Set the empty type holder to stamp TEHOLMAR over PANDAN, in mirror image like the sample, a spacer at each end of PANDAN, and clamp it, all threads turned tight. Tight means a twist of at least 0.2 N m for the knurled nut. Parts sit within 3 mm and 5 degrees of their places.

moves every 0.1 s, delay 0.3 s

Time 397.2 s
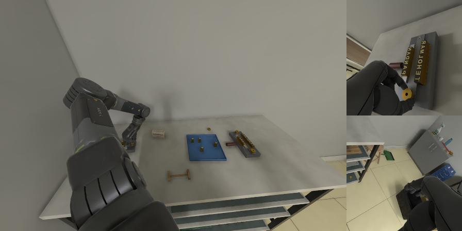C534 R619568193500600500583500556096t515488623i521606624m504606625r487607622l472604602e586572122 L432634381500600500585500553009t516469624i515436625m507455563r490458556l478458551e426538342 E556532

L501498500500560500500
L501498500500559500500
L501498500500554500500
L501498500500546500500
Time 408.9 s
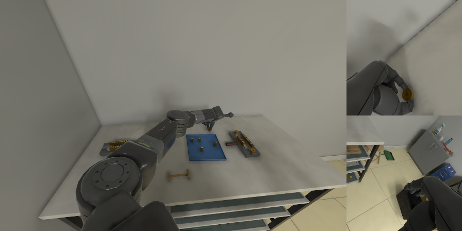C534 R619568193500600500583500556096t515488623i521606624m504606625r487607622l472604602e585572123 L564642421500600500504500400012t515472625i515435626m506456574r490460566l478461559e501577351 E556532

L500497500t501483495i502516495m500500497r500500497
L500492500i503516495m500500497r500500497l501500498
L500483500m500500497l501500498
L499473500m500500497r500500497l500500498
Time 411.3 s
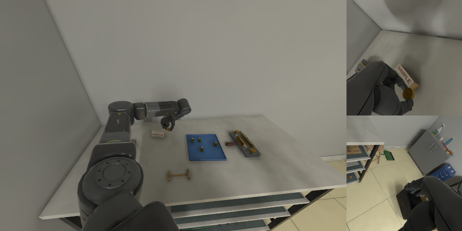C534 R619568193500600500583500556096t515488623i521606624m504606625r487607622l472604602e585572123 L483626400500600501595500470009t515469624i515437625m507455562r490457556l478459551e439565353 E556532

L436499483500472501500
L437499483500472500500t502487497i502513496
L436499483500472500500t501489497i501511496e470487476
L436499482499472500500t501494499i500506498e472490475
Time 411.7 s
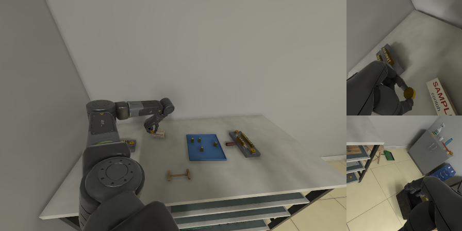C534 R619568193500600500583500556096t515488623i521606624m504606625r487607622l472604602e586572123 L457626393500600500600500508008t515469624i516438625m507455562r490457556l478459551e424559345 E556532

L436499483499472500500m500500501
L436499483500472501500
L436500483500472501500e485484481
L438500483500472500500e488487484
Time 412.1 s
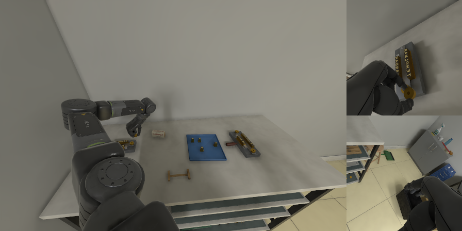C534 R619568193500600500583499556096t515488623i521606624m504606625r487607622l472604602e586572123 L432626386501600500589499545009t515470624i515437625m507455562r490457556l478459551e413554335 E556532

L441503484500474500500
L447507485500476500500
L459510489500482501500t501492498i501508498
L474508493500488501500t501490497i502510497
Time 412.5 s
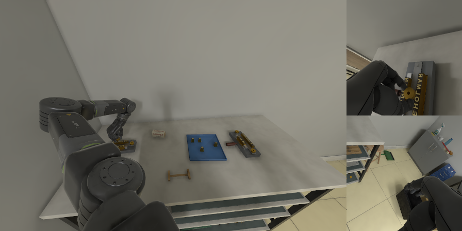C534 R619568193500600500583500556096t515488623i521606624m504606625r487607622l472604602e586572123 L406626380501600500565500576009t516470624i515437625m507455563r490457556l478459551e408549328 E556532

L488505497t501488497i502511497
L497501499500498500500t500493498i501507498
hold
hold
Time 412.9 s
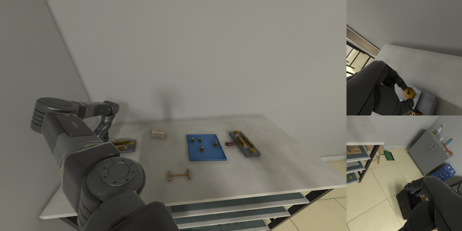C534 R619568193501600500583499556096t515488623i521606624m504606625r487607622l472604602e586572123 L392630376500600500547500588008t516469624i516437625m507455563r490457556l478459551e408550328 E556532

hold
hold
hold
L503499500
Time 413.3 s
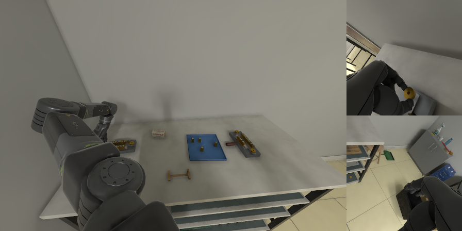C534 R619568193501600500583500556096t515488623i521606624m504606625r487607622l472604602e586572123 L391631376500600500546500589009t515470624i515437625m507455563r490457556l478459551e408550328 E556532

hold
L503499500
hold
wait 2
L502499499
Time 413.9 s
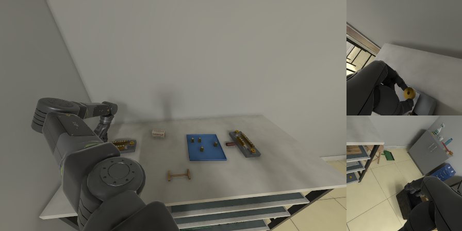C534 R619568193501600500583500556096t515488623i521606624m504606625r487607622l472604602e586572123 L392631376500600500546500589009t515470624i515437625m507455563r490457556l478459551e408550328 E556532

L504500499500500501500
L505502499
L504503499
L502503499
L501502500
L501503500
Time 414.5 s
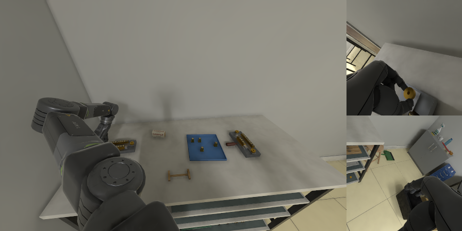C534 R619568193500600500583500556096t515488623i521606624m504606625r487607622l472604602e586572123 L392632376500600500546500589009t515470624i515437625m507455563r490457556l478459551e408550329 E556532

L501504500
L501503500
hold
hold
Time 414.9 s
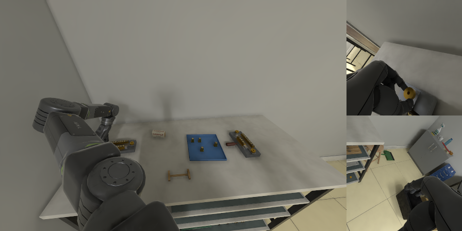C534 R619568193501600500583500556096t515488623i521606624m504606625r487607622l472604602e586572123 L393633375500600500546500589009t515470624i515437625m507455563r490457556l478459551e409551329 E556532

L502498500500503500500
L501498500500506500500
L501498499500515500500e494496492
L501498499500524500500
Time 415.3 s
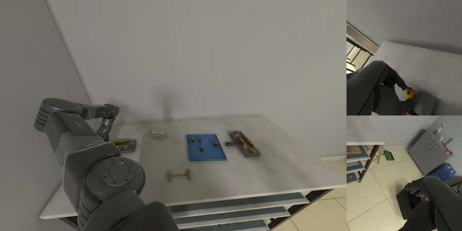C534 R619568193501600500583500556096t515488623i521606624m504606625r487607622l472604602e586572123 L393634375500600500548500588009t515469624i515437625m507455563r490457556l478459551e409551329 E556532

L500498498500538500500
L499498498500549500500e487482476
L498498499500556500500
L498499499500558500500t501492498i502509498e486479467
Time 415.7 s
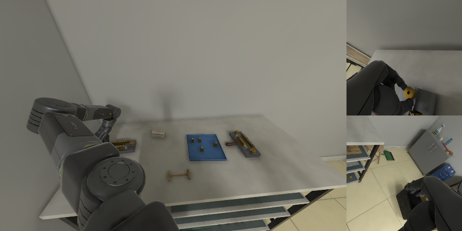C534 R619568193501600500583500556096t515488623i521606624m504606625r487607622l472604602e586572123 L392634375500600500572500569009t516469624i515437625m507455563r490457556l478459551e406548325 E556532

L498498500500558501500t501494498i501508498
L499499501500558501500t501491498i501509498e488480463
L499499502500558500500t500493498i501507498
L499499502500558499500t500491498i501508498e491485464
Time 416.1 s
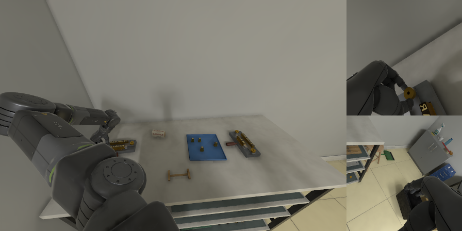C534 R619568193500600500583500556096t515488623i521606624m504606625r487607622l472604602e586572123 L391634375500600500600500499009t516470624i516437625m507455563r490457556l478459551e401539313 E556532

L499499502500558500500t500493498i501507498
L500499503500557500500t500492498i501508498
L500499503500557500500t500491497i501510497
L501498503500554499500t501489497i502511497
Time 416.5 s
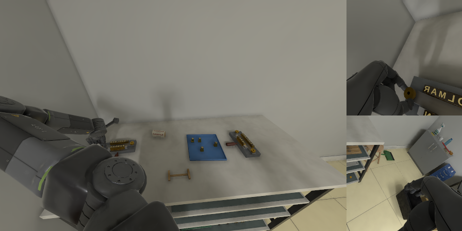C534 R619568193500600500583499556096t515488623i521606624m504606625r487607622l472604602e586572123 L390634375499600500570500428008t516469624i515437625m507455563r490457556l478459551e398533301 E556532

L502499503500548499500t500487496i502513496
L502499503500542499500t500486496i502515495e513496527
L503498502500532499500t501484495i503516494
L503498501500522499500t501487496i502514495
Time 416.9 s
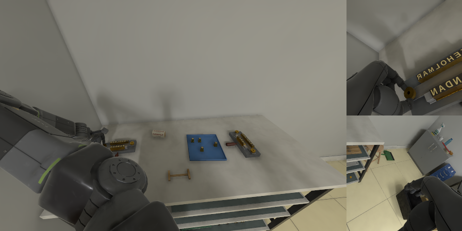C534 R619568193500600500583500556096t515488623i521606624m504606625r487607622l472604602e586572123 L390634376499600500504500400008t516469624i515437625m507455563r490457556l478459551e402526305 E556532

L503498500500512499500t500492498i501508498m500500499
Lt500490497i501510497
Lt501489497i502512497
Lt501487496i502514495
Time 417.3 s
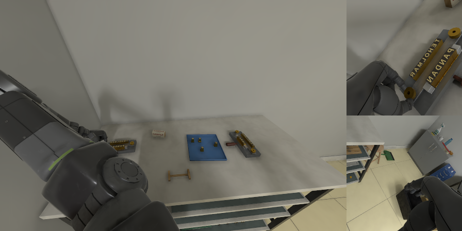C534 R619568193501600500583500556096t515488623i521606624m504606625r487607622l472604602e586572123 L390634376499600500470500405008t516469624i515438625m507455563r490457556l478459551e405527311 E556532

Lt502486496i503516495
L503498500500499500500t500493498i501508498
L506497499500497500500t500501500i500499500
L507495498500490500500i500499500
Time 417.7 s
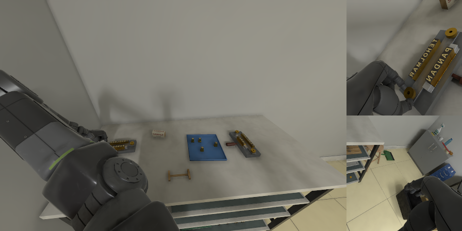C534 R619568193501600500583500556096t515488623i521606624m504606625r487607622l472604602e586572123 L390634376500600500470500405007t515469624i515438625m507455562r490457556l478459551e405527311 E556532

L506494499500481500500t501501500i500498500
L503494500500469500500t501501500i500499500
L502495500501459500500t501502500i500498500
L501497500500452500500t501503500i500497500e478517462
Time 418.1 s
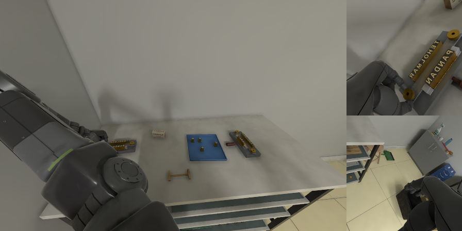C534 R619568193501600500583499556096t515488623i521606624m504606625r487607622l472604602e586572123 L391633376500600500482500402012t514471624i515434626m507455562r490457556l478459551e405525309 E556532

L501499499500451500500m500500501r500500501l500500501e478527469
L501499499500449501500t500502500m500501506r500500503
L500499500500445501500i500499500m500502507r500501503l501502505
L501499501500442501500t500501500m500502508r500502507l501501503
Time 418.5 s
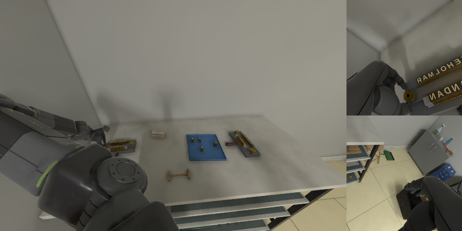C534 R619568193500600500583500556096t515488623i521606624m504606625r487607622l472604602e586572123 L391632376501600500540500408016t515474624i515432626m507455562r490457556l478459551e398530298 E556532

L501500501499441501500m500502504l501503504e507516536
L501499501499441501500m500501503r500500504l501502503
L500499501499441501500m500500502r500500502e511520538
L500499500500441501500r500500502l500500502
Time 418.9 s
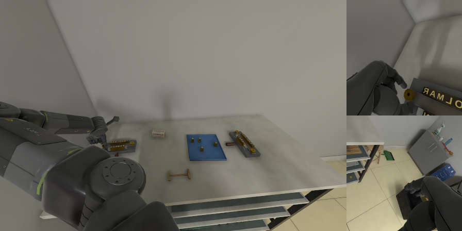C534 R619568193500600500583500556096t515488623i521606624m504606625r487607622l472604602e586572123 L391632376500600500596500471016t515475624i515431626m507458571r490460563l479461556e397537305 E556532

L501500500500440501500e514524536
L501500500500440501500m499499501l500499501
L501499501499441500500
L501499501499445500500m500499501e516520526
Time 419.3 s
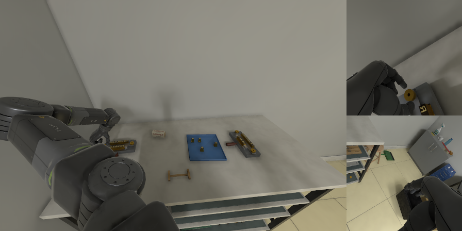C534 R619568193501600500583499556096t515488623i521606624m504606625r487607622l472604602e586572123 L391632376500600501592500540016t515475624i515431626m507458572r490460565l478462559e402545319 E556532

L501500500500451501500m500499501
L502502500500462501500m500499501
L501502500500472501500
L501502500500484500500
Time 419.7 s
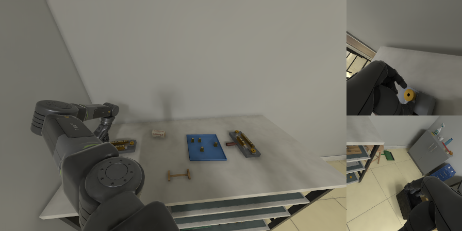C534 R619568193500600500583500556096t515488623i521606624m504606625r487607622l472604602e586572123 L392632376500600500539500592017t515475624i515430626m506457573r490460566l478461559e408553329 E556532

hold
hold
L501499500500500500500
hold
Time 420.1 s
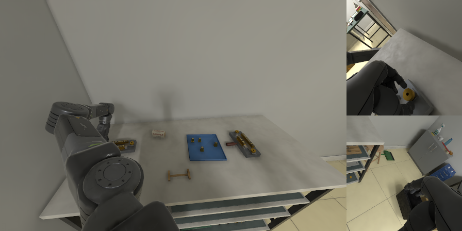C534 R619568193501600500583500556096t515488623i521606624m504606625r487607622l472604602e586572123 L391634376499600499513501599017t515475624i515430626m506457574r490460566l478461559e411556333 E556532

hold
L501499500501500500500t500498500i500504500
Lt500496500i500506500
L501499500501502500500i500506500
L501499500500505500500t500496500i500506499
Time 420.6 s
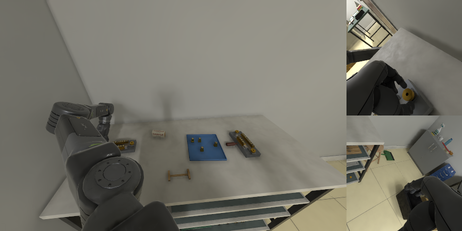C534 R619568193500600500583500556096t515488623i521606624m504606625r487607622l472604602e586572123 L391634376500600500513500599016t515475624i515431626m506457574r490460566l478461559e411556333 E556532

L501499500500513500500t500496500i500501499
L501499500500522500500t500498500i501506499
L501499500500536500500t500492498i502512497m500500498r500500498l501499499e489489485
L501499500500548500500t501486495i503519494m500500497r500500497l501500497
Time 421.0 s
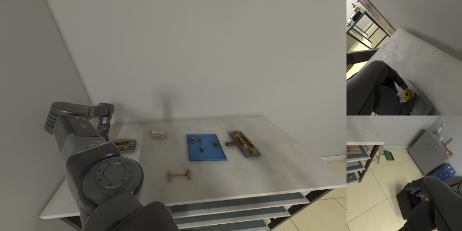C534 R619568193501600500583500556096t515488623i521606624m504606625r487607622l472604602e586572123 L391634376500600500520500598011t515472624i515435626m506456574r490460566l478461559e410555332 E556532

L501499500500555500500t500489497i502514496m500500497l501500497e484483475
L501499500500555501500t500488496i502515495m500500497r500500497l501500497
L501498500500555501500t500486496i503516495m500500497r500500497e484481469
L501498500500556500500t500488497i503514496m500500497l500500498
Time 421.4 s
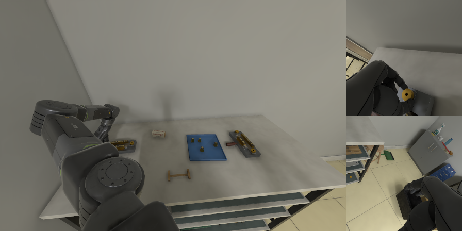C534 R619568193501600500583500556096t515488623i521606624m504606625r487607622l472604602e586572123 L391634376500600500571500570009t516471624i515437625m506456571r490460563l479461557e405549325 E556532

L501499500500555500500t499490497i502512496m500500497r500500497l500500498
L501499500500555500500t499494498i501508498m500500497l500500498e488480464
L501499500500556500500m500500497r500499497l500499498
L501499500500556500500t499492498i501509498m500500497e490486462
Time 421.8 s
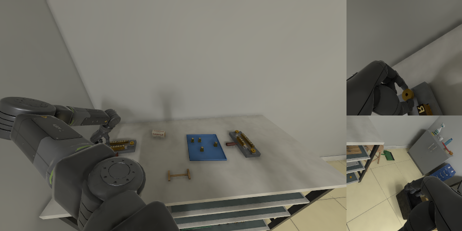C534 R619568193501600500583500556096t515488623i521606624m504606625r487607622l472604602e586572123 L391634376500600500600500502010t516471624i516437625m506456568r490460560l479461554e400541314 E556532

L501499500500555500500t499490498i501511497m500500497r500499498l500499499
L501499500501552500500t500488497i502513496m500499498r500499499l500499499
L501498500501540500500t500487496i503515495r500499499
L501499500500527500500t500486496i503517495r500499499l500499499
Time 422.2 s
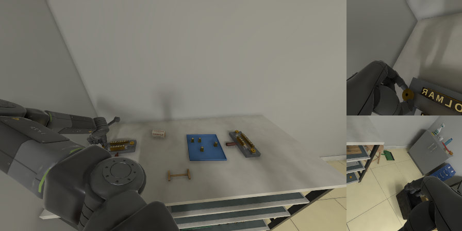C534 R619568193500600500583500556096t515488623i521606624m504606625r487607622l472604602e586572123 L391634376500600500574500432010t516471624i515437626m506456564r490459557l478460552e397535300 E556532

L501499500500518500500t500486496i503518494r500499499
L501499501500516499500
L501498500500515499500
L501499500500516500500
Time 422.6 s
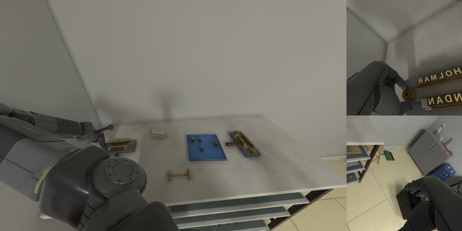C534 R619568193501600500583500556096t515488623i521606624m504606625r487607622l472604602e586572123 L391634376499600500537500407009t516470624i516436626m506455563r490458556l478458551e398530298 E556532

L501499500500522500500t500488497i502515495
L501499500500527500500t500487496i502517494
L501499500500525500500t499492498i501512497
L501499500500518500500t499490497i502514496
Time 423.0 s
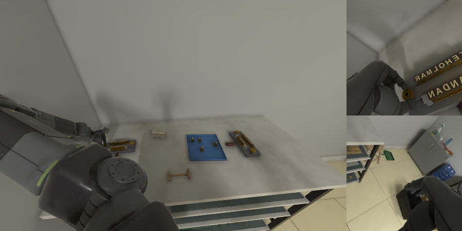C534 R619568193501600500583500556096t515488623i521606624m504606625r487607622l472604602e586572123 L391634376500600500514500401009t516470624i516437626m506455563r490457556l478458551e401527302 E556532

L501498500500509500500t499495499i501508498
L501499500500503500500
hold
Ll501500501
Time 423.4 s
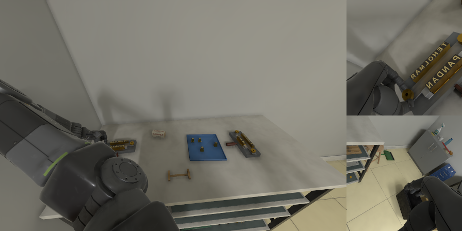C534 R619568193500600500583500556096t515488623i521606624m504606625r487607622l472604602e586572123 L391634376500600500487500401010t516470624i515436626m506455563r490457556l478458551e403526307 E556532

hold
L501498500500499500500t500497499i501504499
L501498500500498500500t500500499i500501500l500500499
L501497500500491500500t500501500i500499500
L501495500500481500500t500502500i500499500
L501495500500468500500t500502500i500498499
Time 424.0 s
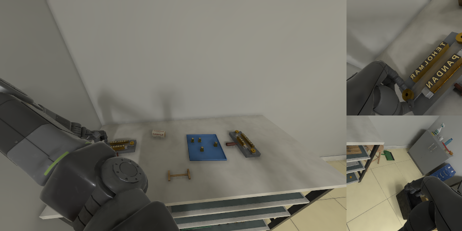C534 R619568193500600500583500556096t515488623i521606624m504606625r487607622l472604602e586572123 L391634376500600500488500401011t516472624i515436626m506455563r490457556l479458551e403526307 E556532

L501496500500458500500t500503500i500497500
L502497499500450500500t500503500i500496500r500500501l500500501e480527473
L501498499500444500500t500502500m500501505r500503503l500501501
L500499501500440501500m500500506r500502506l500501504
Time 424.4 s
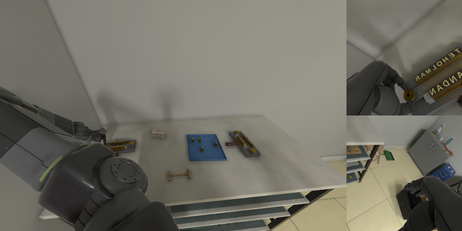C534 R619568193500600500583500556096t515488623i521606624m504606625r487607622l472604602e586572123 L391633376500600500535500406016t515475624i515433626m506455563r490457556l478458550e399527300 E556532

L501500502500438501500m500500506r500501504l501502506
L501499502499438501500m500499504r500500503e508517538
L501499501499437500500m500500502r500500502l500500503
L501499500499437500500m500500502l500500502e513522540
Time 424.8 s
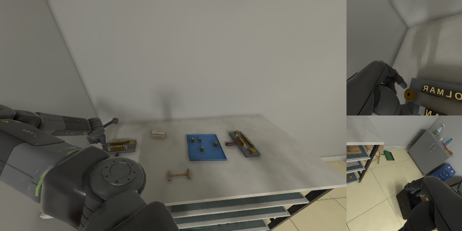C534 R619568193500600500583499556096t515488623i521606624m504606625r487607622l472604602e586572123 L391632376501600501587500451018t515476624i515430626m506456569r490460561l478460554e397537303 E556532

L501500500500437501500m500500502r500500502
L501500500500436501500r500500502l501501502e516525537
L501499501499436500500m500500502r500500502
L501499501499441500500r500500502
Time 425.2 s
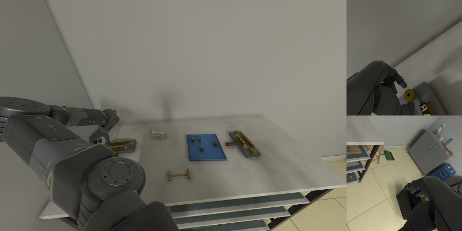C534 R619568193500600500583500556096t515488623i521606624m504606625r487607622l472604602e586572123 L391632376501600501594499533018t515476624i515430626m507456571r490460563l478460558e401544317 E556532

L501500501500448500500
L501502500500459500500m500501501e511516516
L501503500500471500500
L502502500500483500500
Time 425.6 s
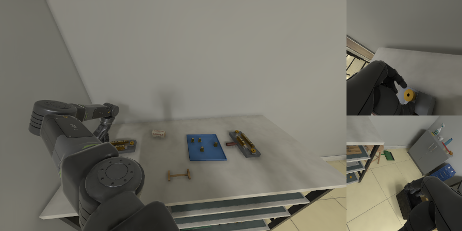C534 R619568193501600500583500556096t515488623i521606624m504606625r487607622l472604602e586572122 L391633376500600500541500591018t515476624i515430626m507456573r490460565l479461559e408552329 E556532

hold
L501499500
hold
hold
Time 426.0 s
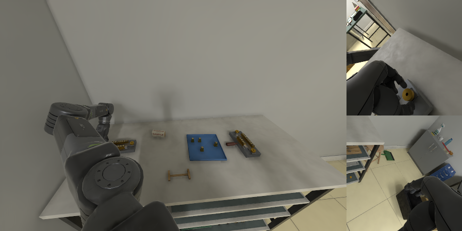C534 R619568193501600500583500556096t515488623i521606624m504606625r487607622l472604602e586572123 L391634376500600500513500599018t515476624i515430626m507457574r490460566l479461559e410556332 E556532

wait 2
L501499500500500501500t500496501i500507500
L501499500499500501500
L501499500499501501500t500496500i500507499
L501499500500504500500t500494499i500502499
L501499500500512500500
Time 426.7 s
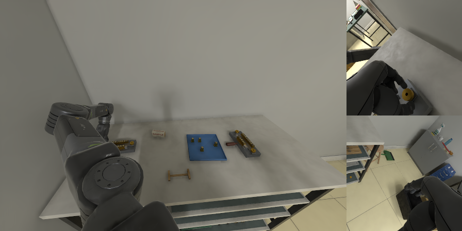C534 R619568193501600500583500556096t515488623i521606624m504606625r487607622l472604602e586572123 L391634376500600500513500599013t515474625i515434626m507457574r490460566l479461559e411556332 E556532

L501498500500522500500t500499500i501503500
L501498499500537500500t500494499i501510498m500500499r500500499l500500499e488489485
L501499499500548500500t500488496i502516495m500500497r500500497l500500498
L502499499500555500500t501484495i503519494l501500497
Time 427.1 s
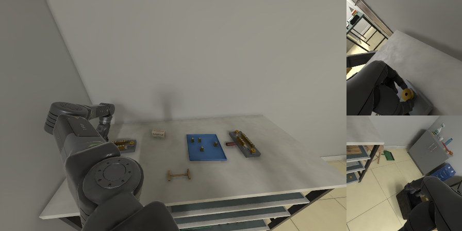C534 R619568193501600500583500556096t515488623i521606624m504606625r487607622l472604602e586572122 L391634376500600500528500596010t516471624i515435626m507457574r490460566l479461559e410554331 E556532

L502499500500556500500i503517494m500500497r500500497e484481473
L502498500500556500500t501482494i503517494m500500497r500500497l501499497
L501498500500556500500m500500497
L501498500499556500500t500483495m500500497r499500497l500500498e487479466
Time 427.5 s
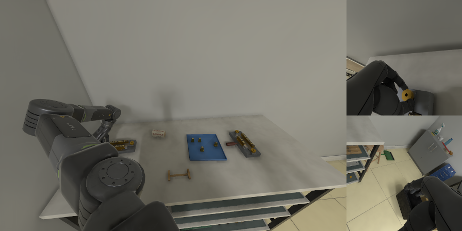C534 R619568193501600500583500556096t515488623i521606624m504606625r487607622l472604602e586572123 L391634376500600500588500547008t516470624i515438625m507456571r491460562l480461556e404548323 E556532

L501498500499555500500m500500497r499500497l500500498
L501499500500556500500e488484462
L501499499500556500500m500500497r500499498l500499498
L501499499500555500500
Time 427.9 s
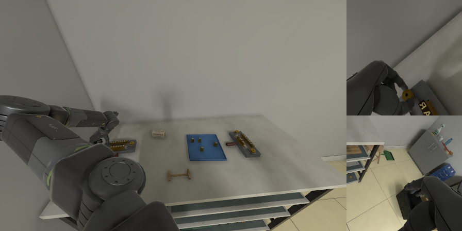C534 R619568193500600500583500556096t515488623i521606624m504606625r487607622l472604602e586572123 L391634376500600499596500473008t516470624i515438625m507456567r490460559l479460553e399540310 E556532

L501499499500555500500e498484475
L501499500500552499500m500499498r500499499l500499499
L500498500500548499500
L500498500500542499500
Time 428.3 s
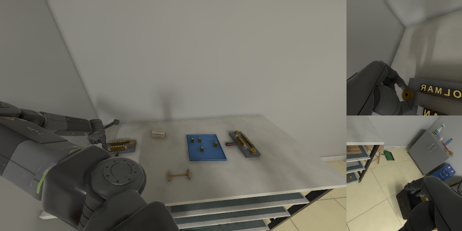C534 R619568193501600500583500556096t515488623i521606624m504606625r487607622l472604602e586572123 L391634376499600499559500419008t516470624i515437625m507456564r490459557l479460552e397533299 E556532

L500499500500535500500r500499499l500499499
L500499500500526500500
L500498500500518500500
L500498500500509499500
